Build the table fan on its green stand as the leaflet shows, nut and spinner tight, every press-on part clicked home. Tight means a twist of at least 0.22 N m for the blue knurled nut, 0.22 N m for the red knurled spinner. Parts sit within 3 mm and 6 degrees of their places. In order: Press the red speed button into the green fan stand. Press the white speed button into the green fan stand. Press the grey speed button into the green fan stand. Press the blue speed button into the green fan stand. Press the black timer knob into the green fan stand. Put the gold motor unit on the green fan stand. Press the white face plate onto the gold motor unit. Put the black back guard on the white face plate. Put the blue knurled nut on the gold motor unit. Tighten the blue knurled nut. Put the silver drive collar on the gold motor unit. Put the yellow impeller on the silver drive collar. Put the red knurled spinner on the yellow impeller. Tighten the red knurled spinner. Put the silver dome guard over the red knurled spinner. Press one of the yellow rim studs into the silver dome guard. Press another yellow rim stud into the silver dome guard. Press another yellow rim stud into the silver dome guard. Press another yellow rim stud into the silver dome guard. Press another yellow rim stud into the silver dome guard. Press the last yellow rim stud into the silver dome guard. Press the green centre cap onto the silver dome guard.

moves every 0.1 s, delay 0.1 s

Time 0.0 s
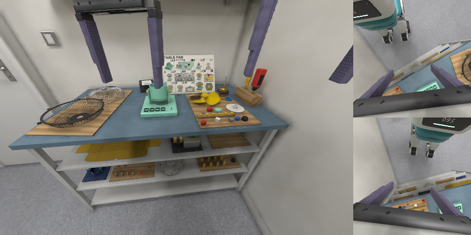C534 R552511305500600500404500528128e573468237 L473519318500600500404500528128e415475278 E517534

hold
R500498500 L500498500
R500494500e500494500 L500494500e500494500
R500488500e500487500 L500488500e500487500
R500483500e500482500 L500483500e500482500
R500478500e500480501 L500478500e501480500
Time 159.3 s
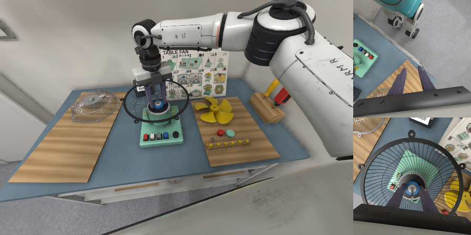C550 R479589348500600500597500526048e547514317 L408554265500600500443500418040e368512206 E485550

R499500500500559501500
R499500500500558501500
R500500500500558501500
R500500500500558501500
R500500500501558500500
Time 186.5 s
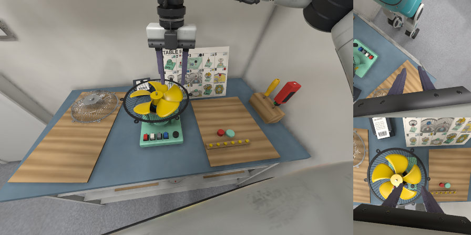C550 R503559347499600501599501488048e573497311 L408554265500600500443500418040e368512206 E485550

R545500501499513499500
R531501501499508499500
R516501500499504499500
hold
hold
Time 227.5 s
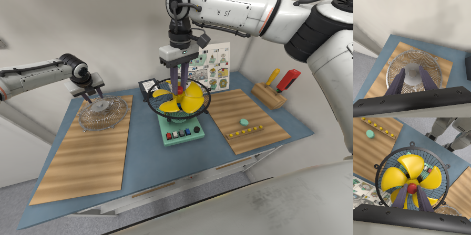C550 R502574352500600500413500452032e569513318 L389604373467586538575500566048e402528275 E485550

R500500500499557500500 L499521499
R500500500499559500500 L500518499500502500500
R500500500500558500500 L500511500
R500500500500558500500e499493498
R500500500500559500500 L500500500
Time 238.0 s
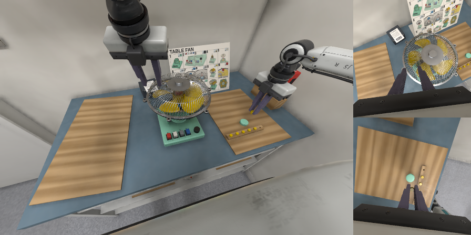C550 R586596349500600500535500406013e624525285 L473555336499594535600500504038e411494270 E485550

R447464514500503500500 L445500465489484499500e465499477
R447464515500503501500e470476530 L445500466489484499500e466501475
R447465515500503501500 L446500466490484499500e466503473
R447465515500503500500 L446500466490484498500e466506471
R447467514500502500500 L445499466491485498500e467508468
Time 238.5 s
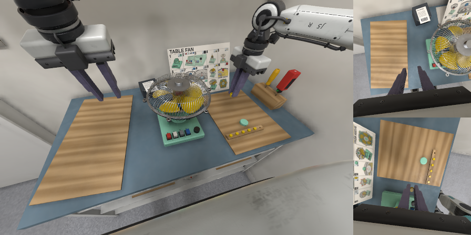C550 R560578357500600500530500405013e611514299 L447554319495598519595499530038e395495259 E485550

R450470513500502500500 L446500466491485497500e469510466
R462480510501502500500 L448500467491485496500e472512466
R475490507 L451500469492486497500e476512467
R487497504500501501500 L462500476493489498500e483510475
R496500502 L475500484495492498500e490507484
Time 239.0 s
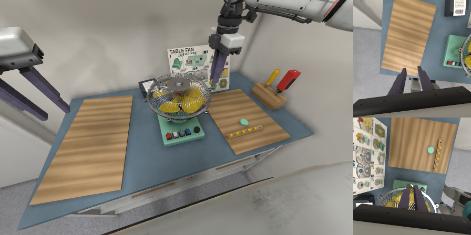C550 R538567362501600500527499404013e591506309 L417554300499600502583499556038e377502238 E485550

L488500492
L496500497
R500500500
hold
R500502500
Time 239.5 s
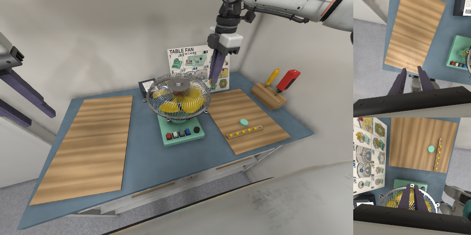C550 R538567362500600499527499404013e591506309 L414554298500600500581500559038e376503235 E485550

R500510500
R500518499501500500500
R501515499
R500507500
R500504500
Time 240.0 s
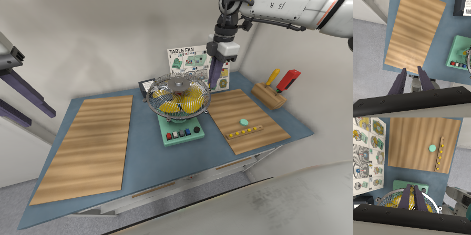C550 R538573362500600500527500404013e592508310 L414554298500600500581500559038e376503235 E485550

R500505500
R500508500
R500510500
R500511500
R500512500
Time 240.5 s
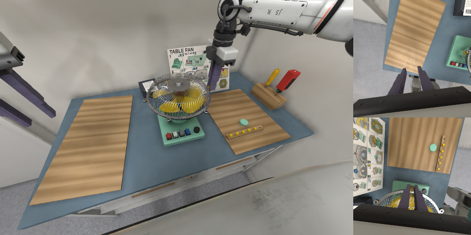C550 R538576363500600501527501404013e592510310 L414554298500600500581500559038e376503236 E485550

R500512500499500500500
hold
R499507500
R499502500
R499499500
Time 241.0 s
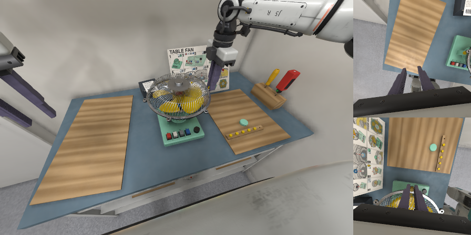C550 R538576362500600500527500404013e592510310 L414554298500600500581500559038e376503235 E485550

R499498500
R499497500
hold
hold
R500500500
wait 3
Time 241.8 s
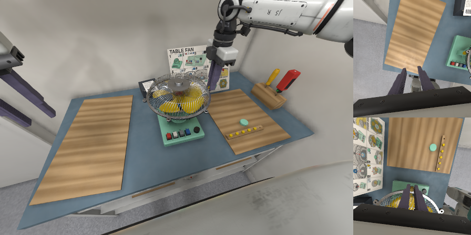C550 R538576362500600500527500404013e592510310 L414554298500600500581500559038e376503235 E485550

R500500500500500500510
hold
hold
hold
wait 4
R506494497
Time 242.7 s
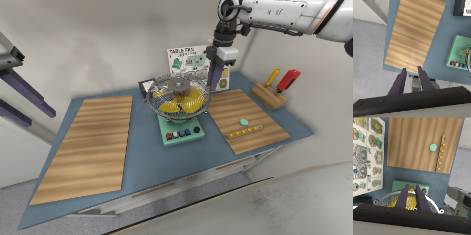C550 R538576362500600500527500404023e592510310 L414554298500600500581500559038e376503235 E485550

R515491494500499500503
R531505489500498500500
R545525484500497500500
R551535482500497500500
R551537481499497500500
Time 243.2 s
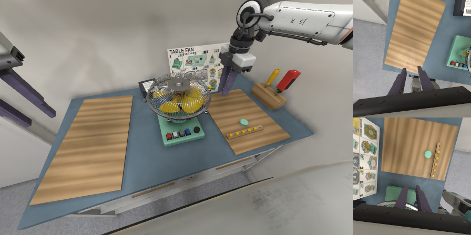C550 R557583355500600501531501405026e609515301 L414554298500600500581500559038e376503235 E485550

R550537481499497500500
R550536481500497500500
R551537481500497500500
R551537482500497500500
R549536482500497499500
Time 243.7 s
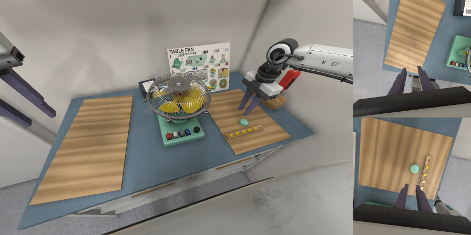C550 R585604345499600500536501407026e626527283 L414554298500600500581500559038e376503235 E485550

R546533483500497499500
R536526487
R524518491500499500500
R512509496
R504502499
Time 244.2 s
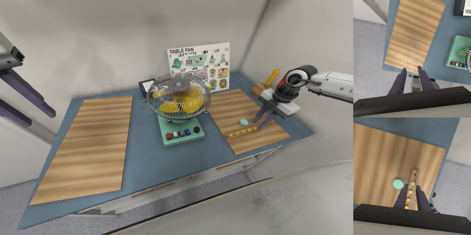C550 R602616339499600500540501408026e632532272 L414554298500600500581500559038e376503235 E485550

hold
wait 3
R499500500
hold
R499500500
hold
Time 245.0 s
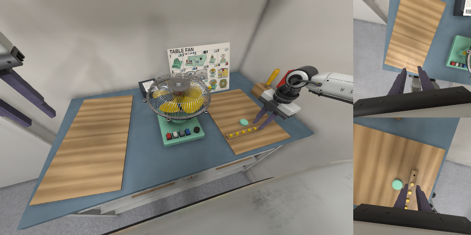C550 R602616339500600500539500408026e632531272 L414554298500600500581500559038e376503235 E485550

hold
hold
R499508500
R499517500500499500500
R499519501
R499516501500500500500
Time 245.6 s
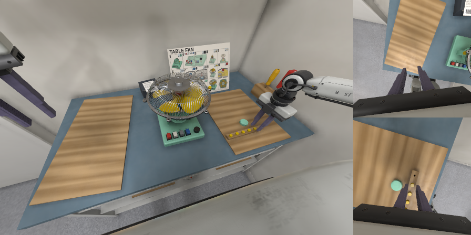C550 R601622339500600500540500408026e631532274 L414554298500600500581500559038e376503235 E485550

R500510500
hold
hold
R500499500500500500474
hold
hold
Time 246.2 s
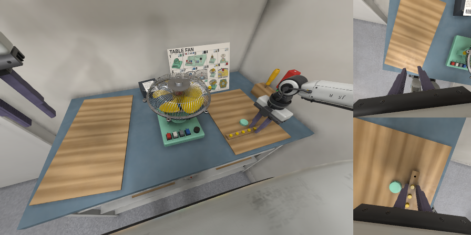C550 R601624339500600500540500408026e631532274 L414554298500600500581500559038e376503235 E485550

hold
hold
hold
R500487500
R497472500500498500500
R484461497500488500500
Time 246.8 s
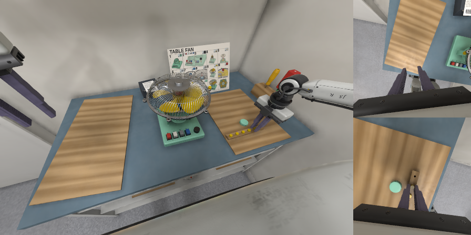C550 R601622339500600500540500408013e631532274 L414554298500600500581500559038e376503235 E485550

R468455494500475500500
R457456491499466499500
R450461490499461500500e491487518 Le500500500
R447464490499459500500
R446464490499458500500
